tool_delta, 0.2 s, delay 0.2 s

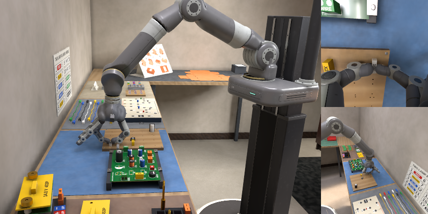R -190 507 1156, -6 100 -1, -99 -6 -11, 3, tips 0 -14 158, 30 122 160, 0 12 160, -30 122 160. Base. Camera 518, 1 29 96, 100 -3 0

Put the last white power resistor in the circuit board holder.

R504500458500500500497t500503499i500492507m500496499r500492507 B500500500
